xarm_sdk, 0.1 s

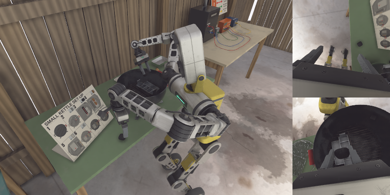R 115 -449 1033, -19 51 -84, 94 33 -1, 44. L 465 34 1092, 0 0 -100, 0 -100 0, 110. Base. Camera 601 628 1773, -31 -70 -64, -91 41 0
right.set_servo_cartesian([115.0, -449.4, 1033.1, -179.0, -33.1, 108.6])
right.set_gripper_position(342)
left.set_servo_cartesian([464.7, 33.6, 1092.5, 179.9, -0.1, 0.0])
left.set_gripper_position(850)
base.move(0.0, 0.0, 0.0)

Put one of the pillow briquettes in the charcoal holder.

right.set_servo_cartesian([106.3, -412.4, 1002.2, -179.2, -40.5, 109.2])
right.set_gripper_position(266)
left.set_servo_cartesian([464.7, 33.5, 1092.5, 179.9, -0.1, 0.0])
base.move(-0.1, 0.0, 0.0)
